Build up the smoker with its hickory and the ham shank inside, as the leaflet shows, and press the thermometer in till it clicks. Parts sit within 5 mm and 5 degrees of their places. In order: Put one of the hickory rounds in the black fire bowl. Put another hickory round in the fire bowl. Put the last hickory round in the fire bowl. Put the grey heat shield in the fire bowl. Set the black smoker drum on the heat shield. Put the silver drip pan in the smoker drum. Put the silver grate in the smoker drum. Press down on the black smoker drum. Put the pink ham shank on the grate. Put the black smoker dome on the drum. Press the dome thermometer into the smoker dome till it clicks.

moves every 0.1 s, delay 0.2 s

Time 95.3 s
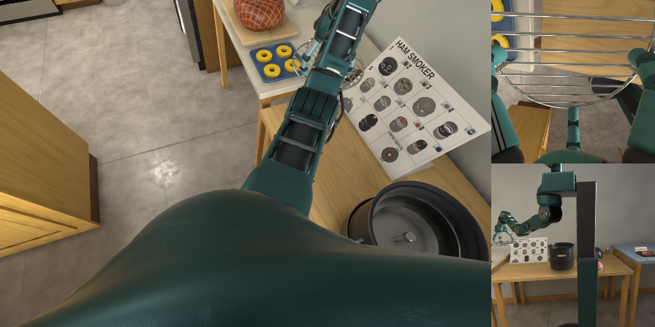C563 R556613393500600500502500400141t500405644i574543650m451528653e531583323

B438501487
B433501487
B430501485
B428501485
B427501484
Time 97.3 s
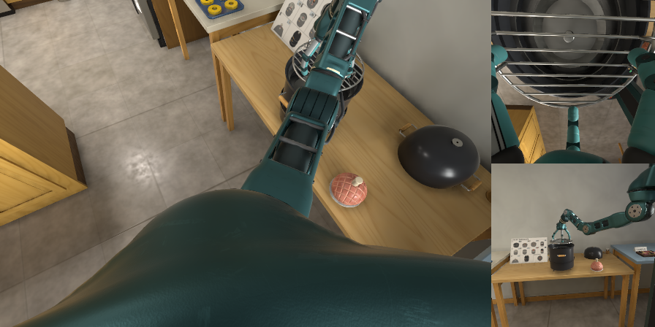C563 R556613394500600501502501400141t500405644i574543650m451528653e532583322

hold
hold
R501508501
R501517504500501499500
R500514504
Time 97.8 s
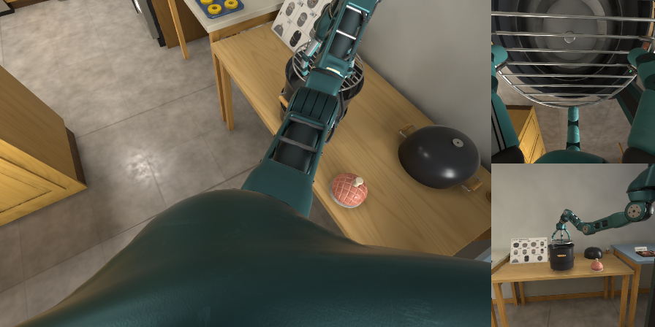C563 R556613394500600501502501400141t500405644i574543650m451528653e532583321

R500504502
hold
hold
hold
hold
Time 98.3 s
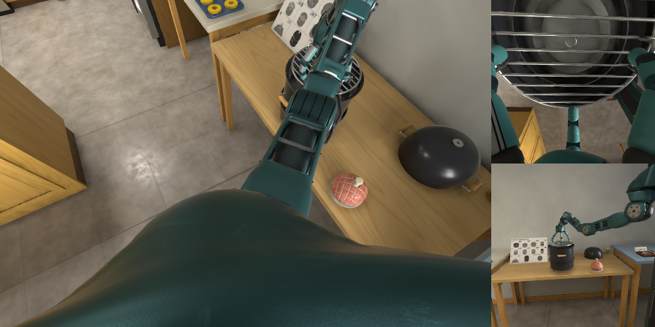C563 R557618395500600500501500400141t500405644i574543650m451528653e532584321

R500506499500498500500
R500512498500497500500
R500512497
R500509499501499499500
R500510500
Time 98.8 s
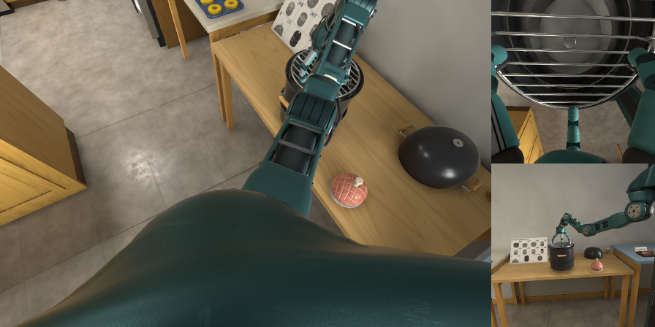C563 R557622394500600500504500400141t500405644i574543650m451528653e532586320

R500513500
R500517500
R500520499
R500519499
R500513500
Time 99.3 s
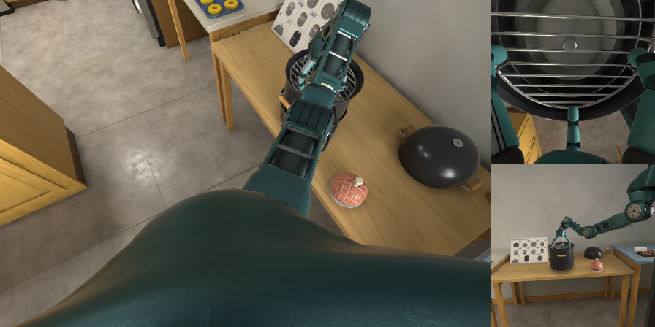C563 R557631394501600500505500400141t500405644i574543650m451528653e531590318

R500507500
R499504499
Rt500480489
Rt500478487
Rt500498502i493496502m499501500
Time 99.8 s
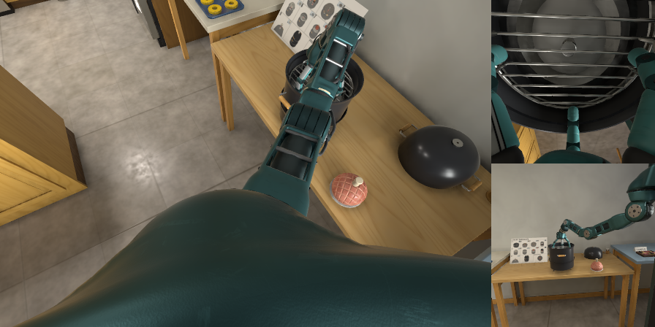C563 R557633394502600500505500400141t500405644i574543650m452528653e531591318

R499502499t500520507i488493502
Rt500524507i485491502
Ri487492501
R499500500500500501500t500512501i488493501
Rt500509500i495497500
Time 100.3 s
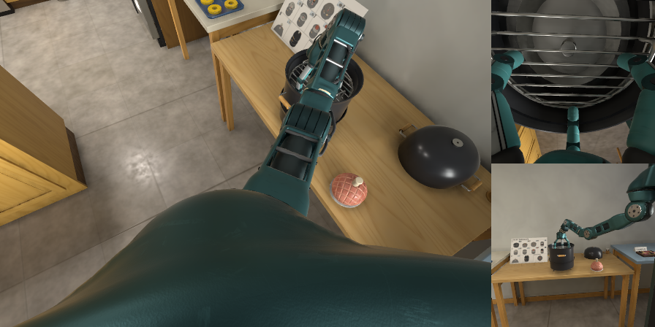C563 R557634394501600500504500400118t500424652i561535652m452528653e531591318

R500498500t500509500i495497500
R500497500t500510500i496498500
R500497500t500513501i481489499m517490498
R500498500t500527498i463479492m536479491
Rt500498500i503502500m496502500
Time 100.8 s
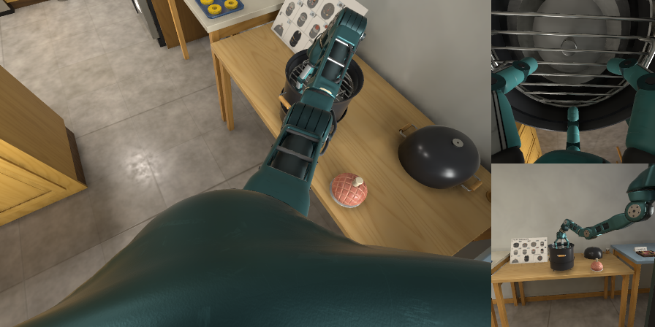C563 R557633394500600500504500400099t500440653i550529652m451528653e531591318

Rt500494500i513508502m485509502
Rt500488500i521512502m478513503
Ri509505500
hold
R499498500t500503500i497498500m503498500
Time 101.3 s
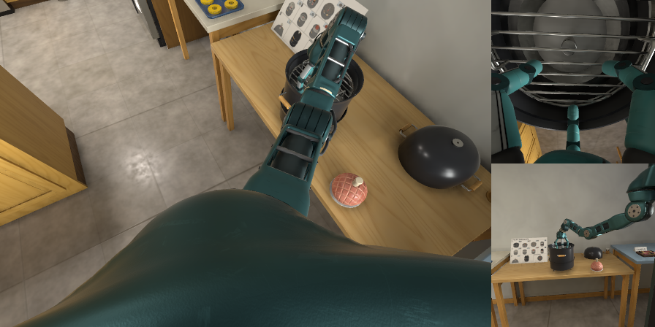C563 R557633394500600500504500400093t500444653i547527653m453527653e531591318

R499489500t500509500i491495500m509495500
R500478499t500512500i490494500m510494500
R502469497501500499500t500512500i490494500m510494500
R504466492502501499500t500512500i490494500m510494500
R509470479505502498500t500512500i489494500m511494500
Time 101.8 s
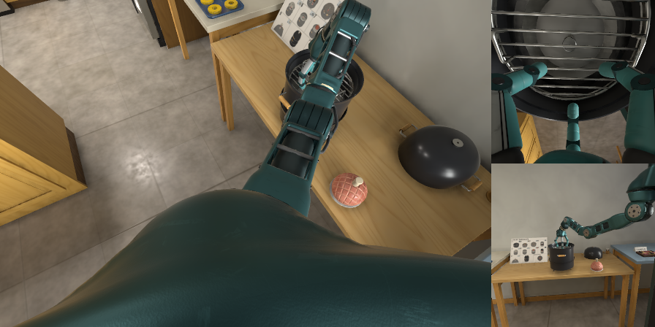C563 R557626394500600500504500400077t500453653i541523653m460523653e531589319

R515478465507503497500i493496500m507496500
R519491455509503496500t500510497i488493496m512493496
R520500452510503495500t500502500i498499500m502499500
R521508451510504493500t500504499i495497498m505497498
R521512451510504493500t500515495i482490492m518489492
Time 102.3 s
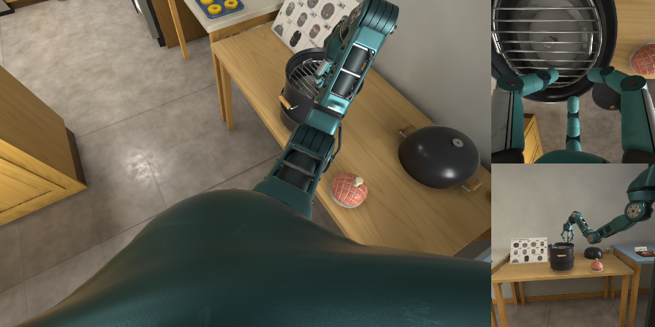C563 R564615379506599513501513401043t500470651i525515651m475515651e534599311

R520516452509504493500t500502500i498499500m502499500
R520517453507505494500t500508498i489494497m511494497
R521519454503505495500t500491504i511506505m489506505
R521519454501505497500
R520520455499505499500t500492502
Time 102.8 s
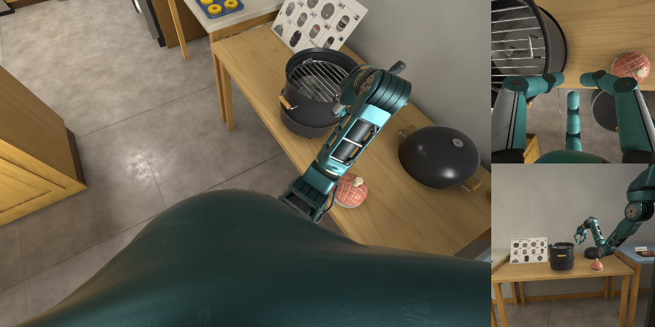C563 R576623352521594528495530405023t500477650i516509649m484509649e534623286

R520522456497504500500
R520524458495504500500
R519526460495504501500
R517531462496504501500
R514534467497503501500
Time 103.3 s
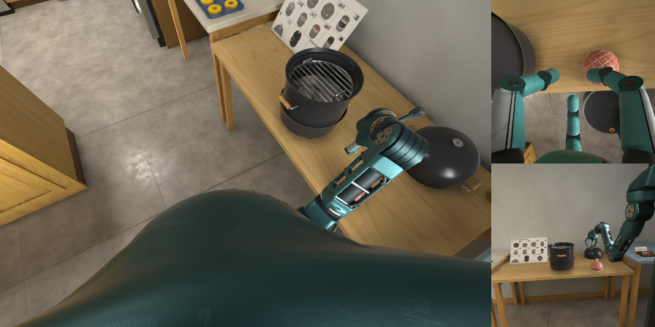C563 R586633331524594523488526404044t500470652i526515652m474515652e533629274

R510532478498503500500
R505526488
R502515496
R500505499
hold
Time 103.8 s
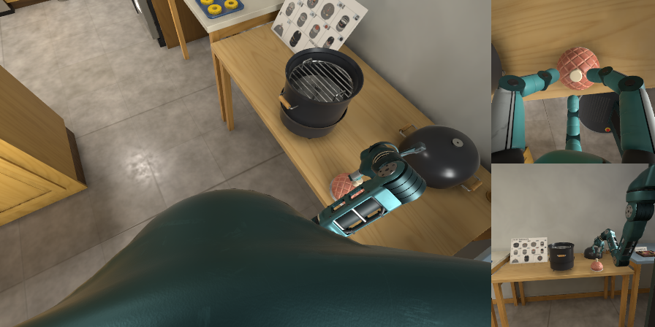C563 R592649319524595519484523404044t500470652i526515652m474515652e527634264

hold
R500510500
R500521501
R499528501
R500527500500501499500
R500522500
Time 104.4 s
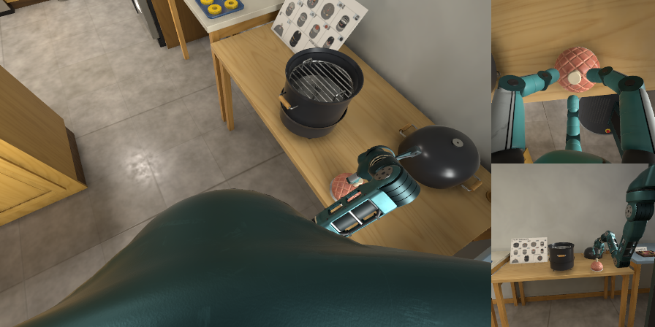C563 R592655319524595519484523404044t500470652i526515652m474515652e525636262

R500516500
R499509500
hold
hold
hold
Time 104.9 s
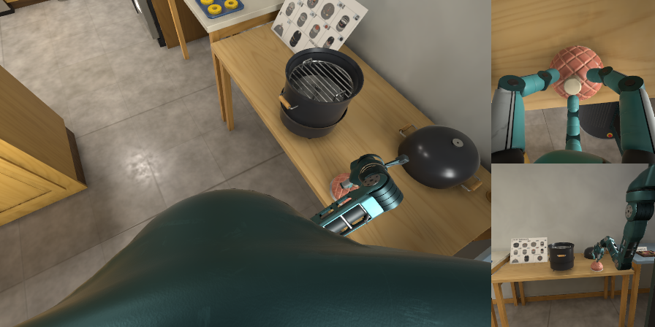C563 R591663319525595518483523404044t500470652i526515652m474515652e521637260

R501500500t500505500i495497500m505497500
R501501500t500510500i491495500m510494500
Rt500511500i490494500m511494500
R500501500t500511500i489494500m511494500
R499501500t500503499i496498498m504497498
Rt500509495i489494493m513493492
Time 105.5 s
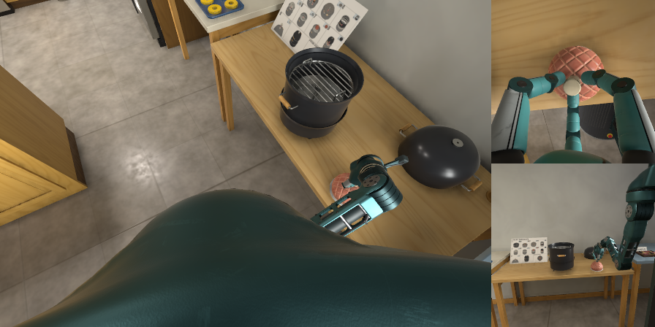C563 R592664319525595518483523404024t500480652i518510653m483510653e521637260

Rt500516491i481489487m521488486
Rt500517491i480489487m521488486
Ri481489488
hold
R500498500m519489488
R500497500
hold
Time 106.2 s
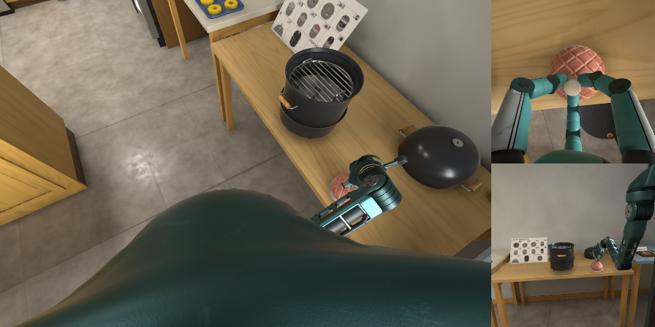C563 R591664319524595518483522404017t500482651i514508651m486508651e521637260

hold
Ri482489489
Rt500518490i479487486m522487485
R500489499501499500500t500522488i475485482m526484481
R500474499t500523486i474484480m528484479
R500458501500498500500t500522487
